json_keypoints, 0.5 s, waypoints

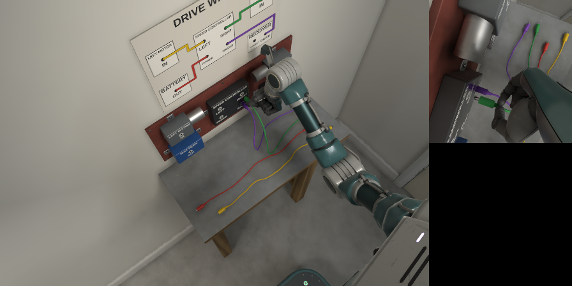R 639 -225 202, 38 64 -67, -8 -70 -71, 0, tips 17 37 107, 19 52 108, 7 45 65, -10 43 57, -22 41 52. Base. Camera 180 146 1112, 42 -19 -89, -60 -79 -12
{"arm": {"points": [592.9, -301.4, 282.3, 639.8, -217.7, 209.6, 638.2, -231.7, 195.3], "thumb": [17.4, 36.5, 106.9], "index": [19.0, 52.0, 108.3], "middle": [6.9, 44.6, 64.6], "ring": [-9.7, 42.6, 57.3], "little": [-22.0, 41.4, 52.1]}, "base": [0.0, 0.0, 0.000]}

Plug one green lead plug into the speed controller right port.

{"arm": {"points": [607.5, -302.8, 283.6, 653.5, -218.7, 210.6, 651.9, -232.6, 196.3], "thumb": [18.4, 41.3, 104.8], "index": [19.6, 47.2, 105.5], "middle": [6.8, 44.6, 64.8], "ring": [-9.9, 42.1, 56.5], "little": [-21.4, 41.2, 51.9]}}
